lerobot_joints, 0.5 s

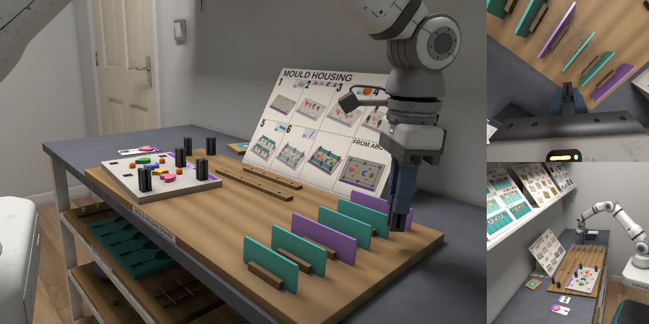R joints 13 42 82 -1 57 17, 668 -143 98, 0 -1 -100, 50 87 -1, 19. Torso joints 449. Camera 241 -497 305, 41 86 -29, 90 -43 2
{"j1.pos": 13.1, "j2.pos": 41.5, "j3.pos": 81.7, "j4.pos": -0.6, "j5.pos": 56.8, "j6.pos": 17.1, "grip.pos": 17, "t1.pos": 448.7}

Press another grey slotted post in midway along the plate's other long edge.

{"j1.pos": 4.1, "j2.pos": 29.0, "j3.pos": 100.3, "j4.pos": -0.4, "j5.pos": 50.9, "j6.pos": 17.9, "grip.pos": 0, "t1.pos": 448.7}
